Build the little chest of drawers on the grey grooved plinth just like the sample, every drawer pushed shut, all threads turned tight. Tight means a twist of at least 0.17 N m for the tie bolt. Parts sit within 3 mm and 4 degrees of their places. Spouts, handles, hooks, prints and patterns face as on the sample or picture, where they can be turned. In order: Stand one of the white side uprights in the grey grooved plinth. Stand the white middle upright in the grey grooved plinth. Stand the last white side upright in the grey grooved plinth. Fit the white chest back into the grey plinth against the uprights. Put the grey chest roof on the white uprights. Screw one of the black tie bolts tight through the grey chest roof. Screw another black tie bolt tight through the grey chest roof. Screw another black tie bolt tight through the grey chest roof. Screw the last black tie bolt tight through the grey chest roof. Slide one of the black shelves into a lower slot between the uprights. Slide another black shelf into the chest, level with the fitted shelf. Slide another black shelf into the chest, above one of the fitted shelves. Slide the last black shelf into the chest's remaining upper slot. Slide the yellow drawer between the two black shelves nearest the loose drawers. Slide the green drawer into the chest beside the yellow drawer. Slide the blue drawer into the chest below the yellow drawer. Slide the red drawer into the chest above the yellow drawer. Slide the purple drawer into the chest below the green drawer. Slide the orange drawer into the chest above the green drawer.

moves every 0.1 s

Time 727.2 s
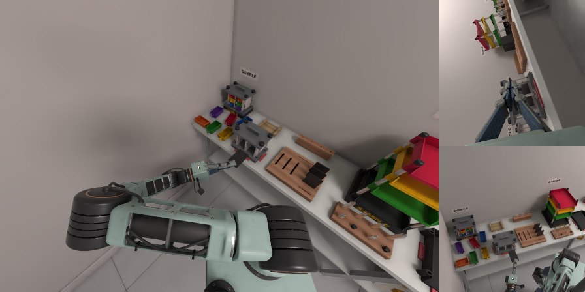C552 R515646341596499527501600501001e442576269

R503505506
hold
hold
hold
hold
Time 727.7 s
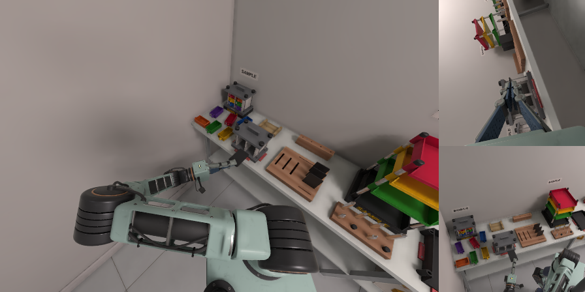C552 R515647342596499527501600501001e442577271

R504505503
R509511506
R514516509499501500500
R516516511499501500500
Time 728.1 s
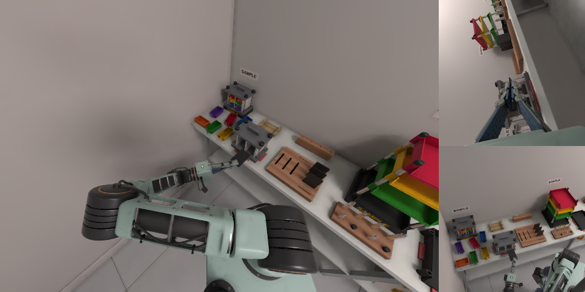C552 R519651344596499527501600500001e442581274

R514510511
R510503510
R508500509
R509499509
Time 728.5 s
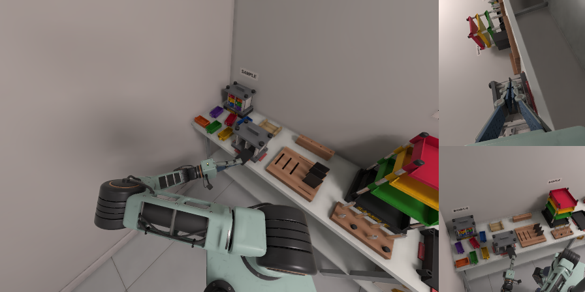C552 R524654349597499526501600500001e442585278

R514499514
R520499520
R524500524
R524499525
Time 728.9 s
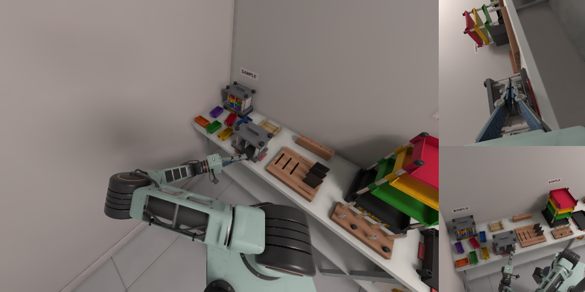C552 R532654357597499526501600500001e444587285

R522499522
R519499518
R514499513
R509499509
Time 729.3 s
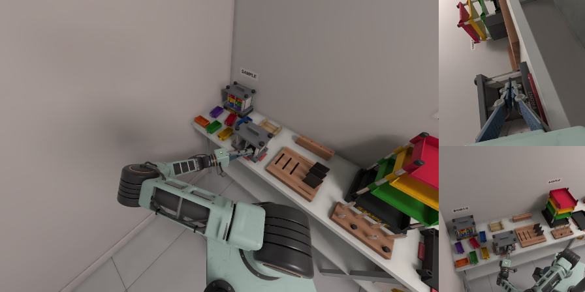C552 R540654365596500526500600500001e446589292

R505500504
R502500501
hold
hold
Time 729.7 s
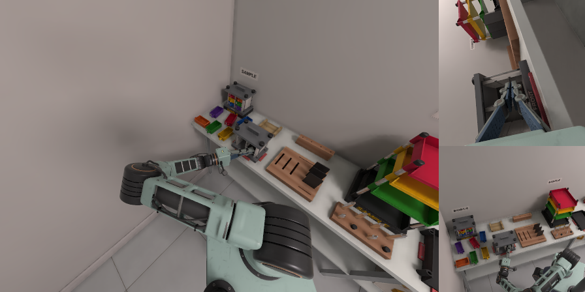C552 R541654366596499526501600500001e447590293

R500499500500500500512
hold
hold
hold
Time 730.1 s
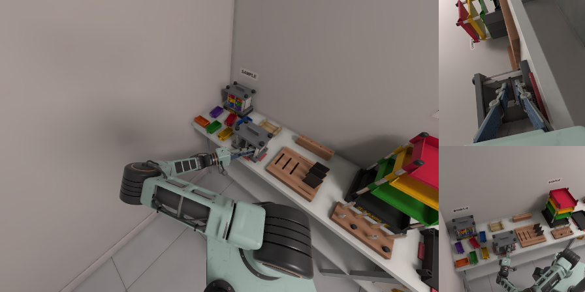C552 R541654366596500526501600500018e447590293

hold
hold
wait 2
R494500494
R488500486
